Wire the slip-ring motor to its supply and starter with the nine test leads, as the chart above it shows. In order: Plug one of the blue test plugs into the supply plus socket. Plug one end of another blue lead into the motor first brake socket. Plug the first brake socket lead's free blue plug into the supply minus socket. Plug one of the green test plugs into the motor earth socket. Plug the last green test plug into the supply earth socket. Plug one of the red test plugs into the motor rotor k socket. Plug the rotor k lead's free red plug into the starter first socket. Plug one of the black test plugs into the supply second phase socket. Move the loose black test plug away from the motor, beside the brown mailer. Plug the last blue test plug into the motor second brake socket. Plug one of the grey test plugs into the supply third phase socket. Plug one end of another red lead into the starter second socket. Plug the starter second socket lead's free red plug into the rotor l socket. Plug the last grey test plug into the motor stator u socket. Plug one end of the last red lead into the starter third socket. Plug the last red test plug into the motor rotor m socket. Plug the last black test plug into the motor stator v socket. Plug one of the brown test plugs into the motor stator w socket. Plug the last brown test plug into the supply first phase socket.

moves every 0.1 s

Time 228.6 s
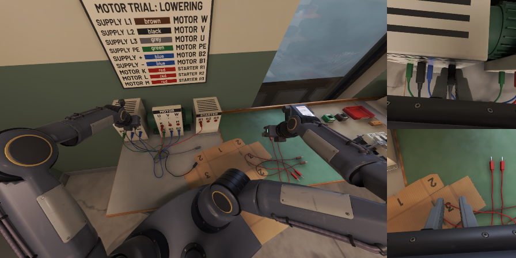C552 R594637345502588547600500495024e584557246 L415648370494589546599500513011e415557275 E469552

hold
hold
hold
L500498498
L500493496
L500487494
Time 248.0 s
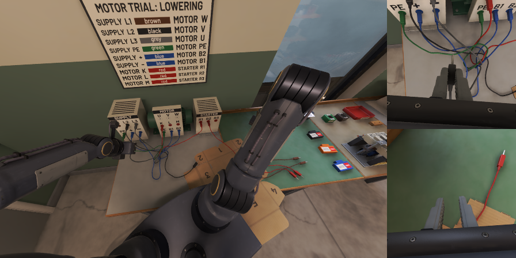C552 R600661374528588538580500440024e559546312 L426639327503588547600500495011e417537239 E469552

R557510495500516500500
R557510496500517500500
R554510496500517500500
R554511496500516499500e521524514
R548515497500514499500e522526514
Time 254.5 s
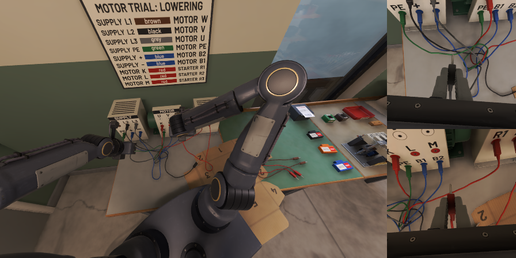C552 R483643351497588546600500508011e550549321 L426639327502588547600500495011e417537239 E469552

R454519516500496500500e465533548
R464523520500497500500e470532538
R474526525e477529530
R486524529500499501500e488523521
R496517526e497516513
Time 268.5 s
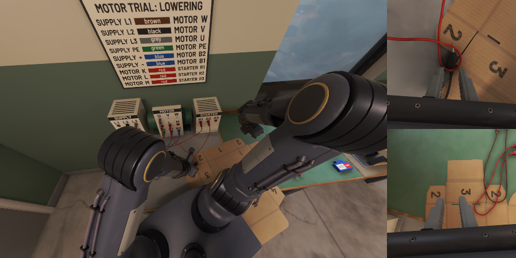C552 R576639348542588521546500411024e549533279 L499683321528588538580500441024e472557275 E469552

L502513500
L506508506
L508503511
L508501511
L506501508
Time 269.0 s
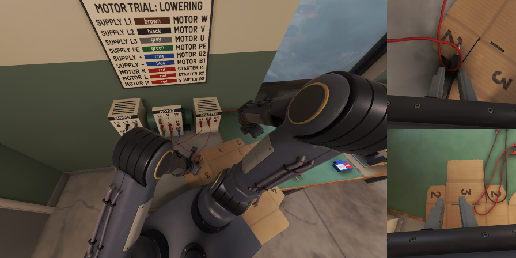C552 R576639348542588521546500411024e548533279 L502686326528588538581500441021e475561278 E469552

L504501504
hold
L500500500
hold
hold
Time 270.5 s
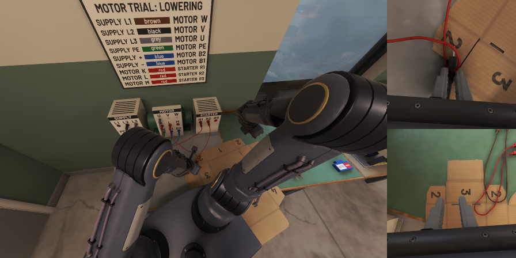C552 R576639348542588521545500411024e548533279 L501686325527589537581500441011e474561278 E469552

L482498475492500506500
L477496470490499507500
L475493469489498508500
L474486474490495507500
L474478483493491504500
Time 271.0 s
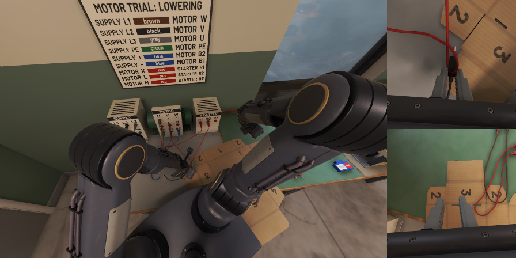C552 R576639348542588521545499411024e548533278 L492679315518595527583500445011e462553274 E469552

L476478488495491502500
L481486489496493502500
L485494489496495503500
L489500488
hold
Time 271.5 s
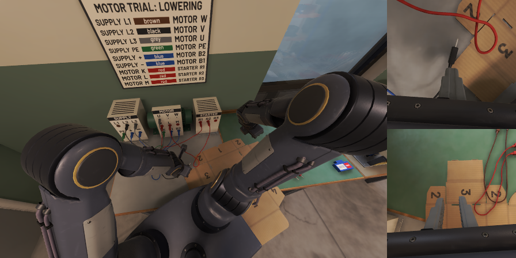C552 R576639348542588521546500411024e548533278 L486673313514595526588500452000e455547270 E469552

hold
hold
L501500501500499500500
hold
hold
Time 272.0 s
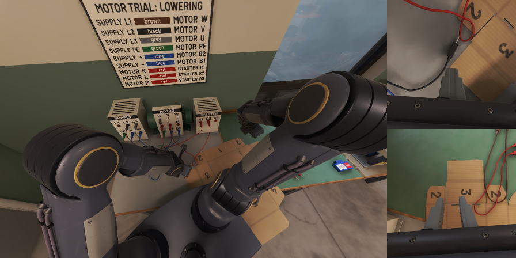C552 R576639348542588521545500411024e549533279 L486673314514596526588500453000e455547270 E469552

hold
hold
L501501500501502500520
L502502502502504499500
L503504506504507498500
L504507509505510496500
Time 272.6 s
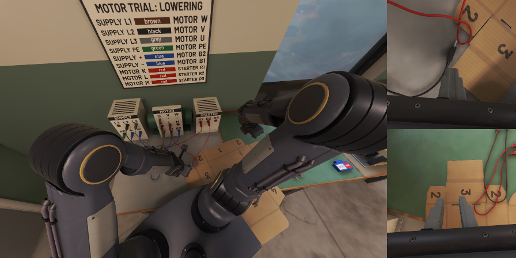C552 R576639348542588521546500411024e549533279 L487674315517595528586500448000e455548272 E469552

L505510511507513495500
L506511513507515494500
L507511512507514495500
L506512510506512495500
L505515507503507497500
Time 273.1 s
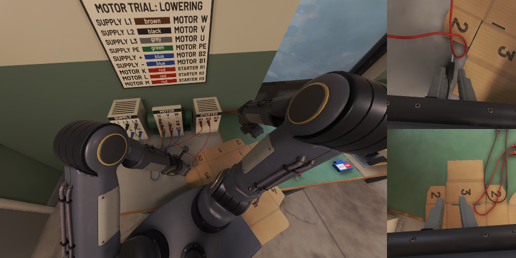C552 R576639348542588521546500411024e549533279 L491681322534588532569500428020e452555280 E469552

L504518505501503499500
L502516501
L501513499
hold
hold
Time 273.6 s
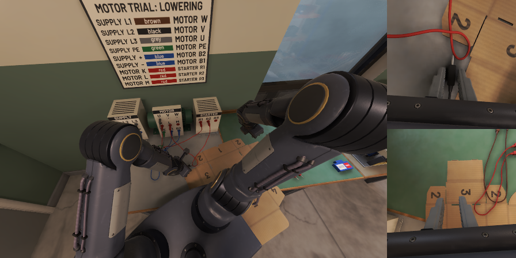C552 R576639348542588521545500411024e549533279 L492687323534588532569500427020e456561285 E469552

L499500499
L499500499501500500480
hold
L499500499500500500500
L499500499
hold
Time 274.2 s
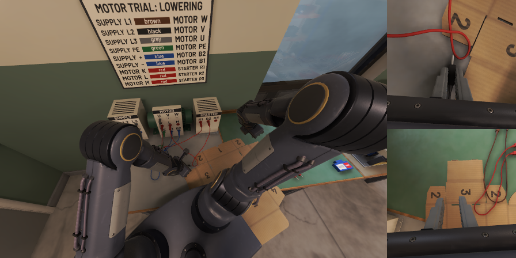C552 R576639348542588521546500411024e549533279 L492687323535588532568500427011e456561285 E469552

hold
L498498498
L495495496
L491486495500498500500
L487476498500495500500
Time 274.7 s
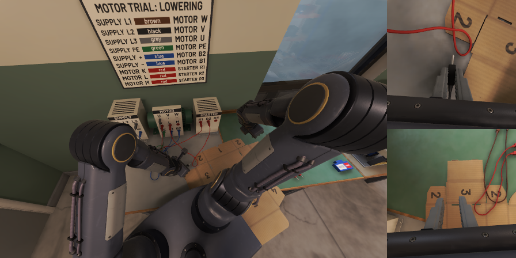C552 R576639348542588521545500411024e549533279 L489684322533588533570500429011e454559283 E469552

L486469503500492500500
L486465507500490500500
L489470507500491500500
L493479505500494500500
L496490502500497500500
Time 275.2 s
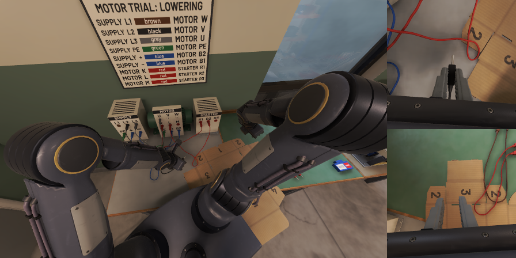C552 R576639348542588521546500411024e549533279 L483670326529588537579500439011e444549274 E469552

L498495500500498500500
hold
L500499499
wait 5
L500499498
hold
hold
hold
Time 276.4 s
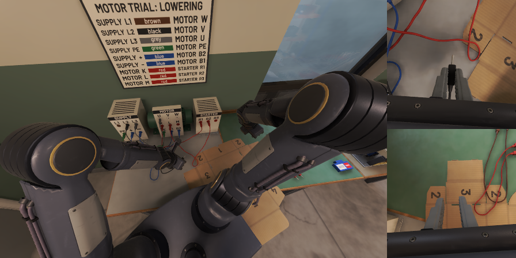C552 R576639348542588521546500411024e549533279 L483669326528588537580500440011e444549273 E469552

R503501497500502500500 L496496498500499500500
R508503495500504500500 L492490498500497500500
R516505491500508500500 L485481498500493500500
R523508488500512500500 L479474497500490500500
R529511485501515500500 L471469497500488500500
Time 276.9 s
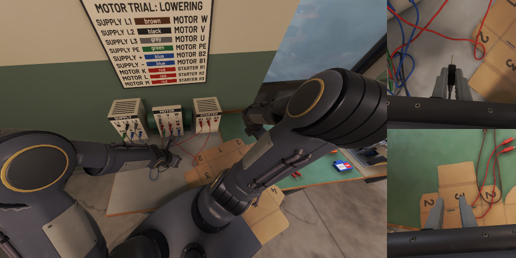C552 R585642345544589514532499405024e550534282 L476660325524588540586500450011e439544267 E469552

R534513483501518500500 L464466498500486500500
R535513483500519499500 L458467499500485500500
R536514482500519499500 L454471499500485500500
R536514482500519500500 L451476499500486500500
R534513482500518500500 L451481500500487500500
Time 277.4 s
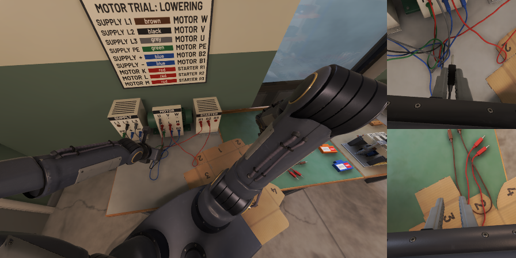C552 R602649337547588500501500400024e557537290 L455646325514588545596499472011e425538249 E469552

R534513483500518500500 L449485501500487501500
R534514483500518499500 L450488501500488501500
R535514482500518499500 L455490501501490500500
R534513482500518500500 L462491500501492500500
R534513483500518500500 L473494500500494500500
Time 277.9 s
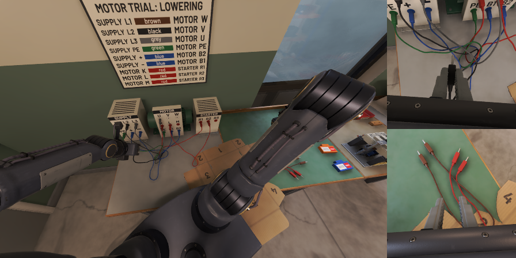C552 R622658327543588483465499407024e566543299 L429639326504588547600500493011e417537240 E469552

R533514484500518500500 L484496499500496500500
R534514483500519499500e524518510 L493498499
R534514482500519499500 L498499499
R534515482501518500500
R532517483501517500500
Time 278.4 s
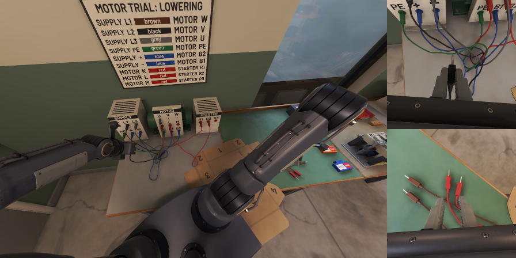C552 R641667318535589469435499424024e579554305 L426639327503588547600500495011e416538239 E469552

R528522484500514499500
R521525486500509499500
R513521490500505500500
R506512494 L499499498
R501505497
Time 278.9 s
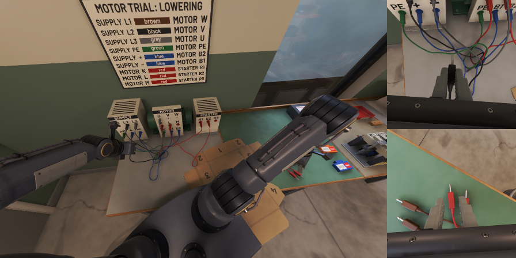C552 R649677313531588465426499433024e588564308 L426639327503588547600500495011e416538239 E469552

R500501498
R500500499
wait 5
R499499499
R498499499
hold
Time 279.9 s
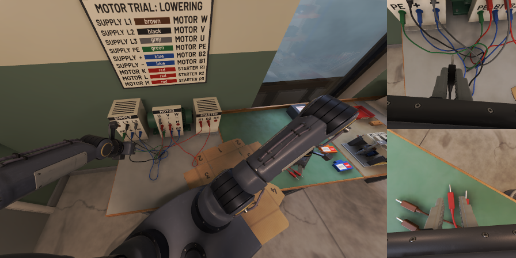C552 R649677313531588465426499433024e588565308 L426639327503588547600500495011e416538239 E469552

hold
hold
R502504498500499500496
R503510498
R503517497e509512502
R502521498501499499500e509514503
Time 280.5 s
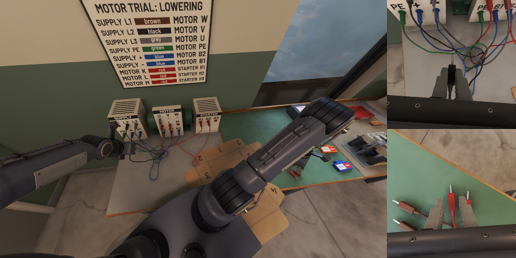C552 R650681313531588465427499432021e590568309 L426639327503588547600500495011e416538239 E469552

R501519498
R500513499
R500506499500500500500
hold
R500501499500500500480
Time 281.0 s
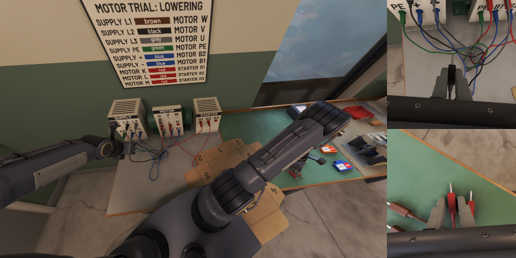C552 R650687313532588466427500432020e592571310 L426639327503588547600499495011e416538239 E469552

hold
hold
hold
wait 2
R499500498
R499495499
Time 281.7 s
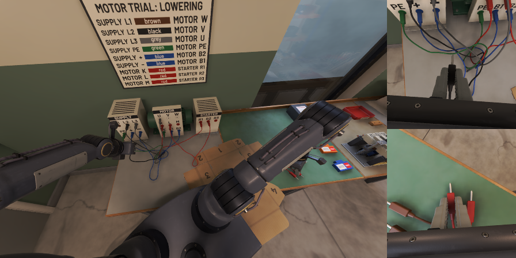C552 R650687313532588466427500432012e592571311 L426639327503588547600500495011e416538239 E469552

R498488499
R497475501
R496464502
R495455504500499500500
R492453506500496500500
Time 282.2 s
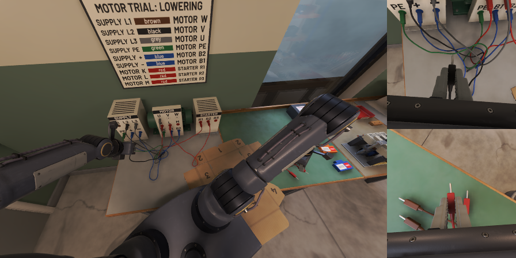C552 R649673314533588466428500431011e586562307 L426639327503588547600500495011e416538238 E469552

R486461509500490500500e479472485
R480471512500485501500
R478480513500483500500
R478487514500482500500
R478491513500481500500
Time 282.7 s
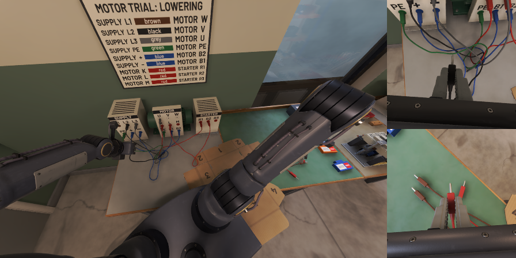C552 R639659321540588476448500415011e575549301 L426639327503588547600500495011e416538239 E469552

R477491513500481500500
R476490513500481501500
R477490514500482501500
R478490513500482500500
R477490513500481500500
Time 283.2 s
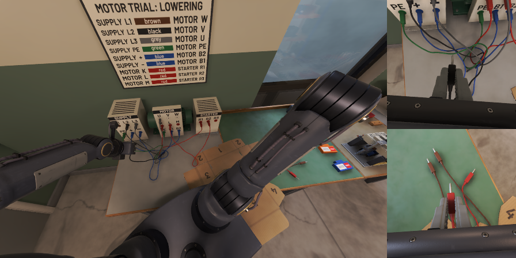C552 R627654329546588491481500402011e566542297 L426639327503588547600500495011e416538239 E469552

R477490513501481500500
R477490514501481500500
R476490514500482500500
R475491514500481500500
R475492513500481501500
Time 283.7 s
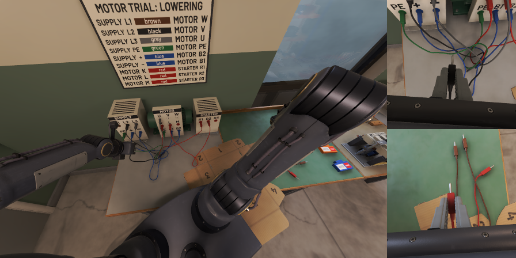C552 R615649337547588507516500401011e558538291 L426639327503588547600500495011e416538239 E469552

R475492512500481501500
R473493512500482500500
R472495512500482500500
R471496513500481500500
R471497512501481500500
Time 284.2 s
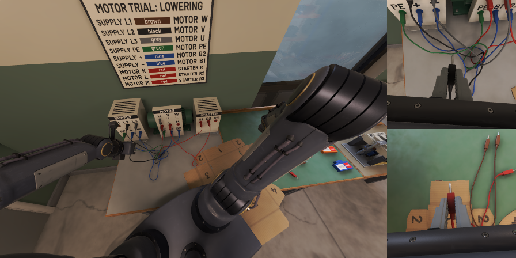C552 R600646344541588523549499413011e552535286 L426639327503588547600500495011e416538239 E469552

R469499511501481500500
R468500510500482500500
R467501510500482500500
R467501511501481500500
R466501511501481500500
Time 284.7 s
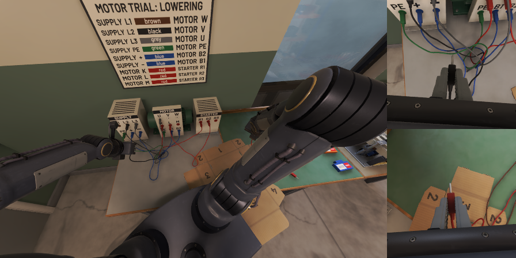C552 R583646351531588536576500435011e550534283 L426639327503588547600500495011e416538239 E469552

R466502510500481500500
R466502510500481500500
R465502510500481501500
R465502510500481501500
R465502510501481500500
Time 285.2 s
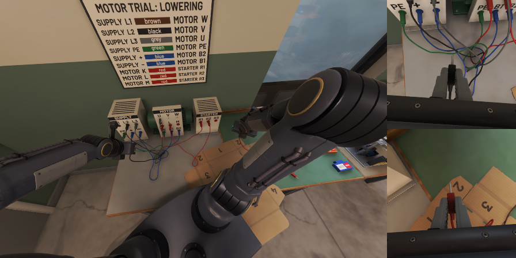C552 R566647356518588544592500462011e551534283 L426639327503588547600499495011e416538239 E469552

R466502509501482500500
R466502508500482500500
R466502509500481500500
R466503511501481501500
R467509516501483501500
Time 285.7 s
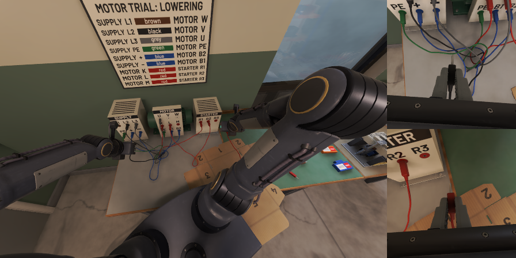C552 R548649362502588548600500496011e554536287 L426639327503588547600499495011e416538239 E469552

R472515522501486500500
R482519527500492500500e519519541
R492519527
R498512522
R498503514501500500500
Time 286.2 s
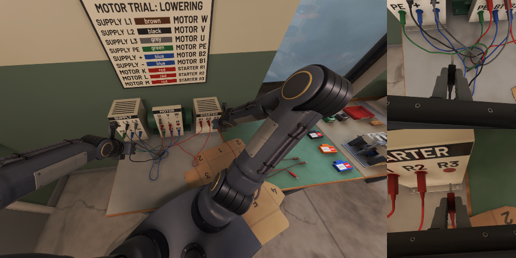C552 R538658376494588548599500512011e562544305 L426639326503588547600500495011e416538238 E469552

R499498506
hold
R500499500
hold
R500499499
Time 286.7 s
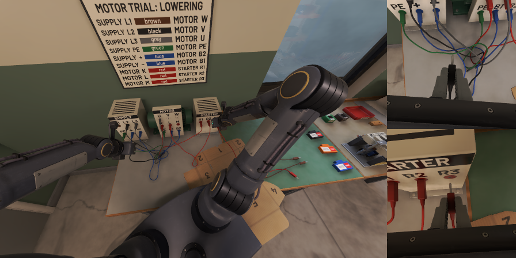C552 R538658378494587548599500512011e563545307 L426639327503588547600499495011e416538238 E469552

hold
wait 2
R500499502
R499499505
R499499507
R499499508
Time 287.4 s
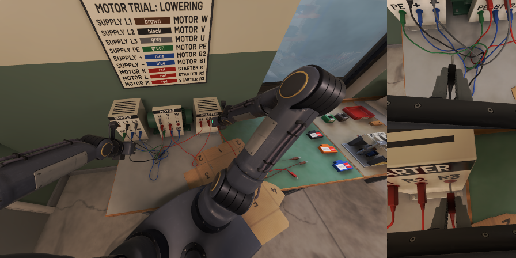C552 R537658380494587548599500512011e563546308 L426639327503588547600499495011e416538238 E469552

R499499510501500500500
R498499512
R498499514
R498499514
R498499514
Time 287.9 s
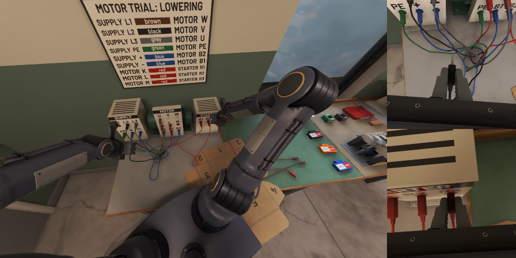C552 R537658386494588548599500512012e564548312 L426639327503588547600499495011e416538239 E469552

R498499516
R498499516
hold
R499499512
R499499507
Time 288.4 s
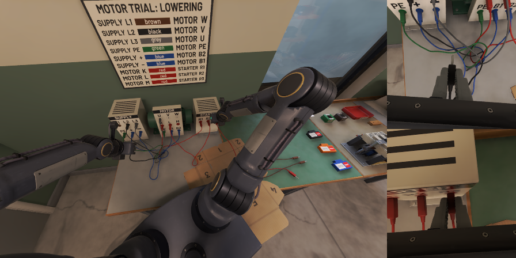C552 R537658387495588547599500512011e564548314 L426639327503588548600500495011e416538240 E469552

R500499502
R500499499
R500499498
hold
hold
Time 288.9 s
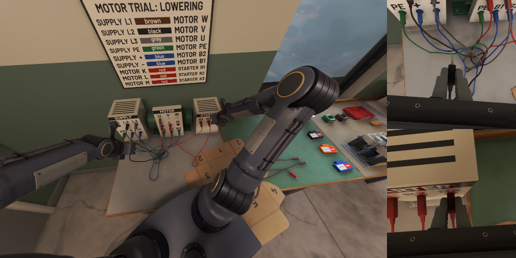C552 R537658385494587549599500512011e564547311 L426639327503588547600499495011e416538239 E469552

hold
hold
hold
R501498497
hold
hold
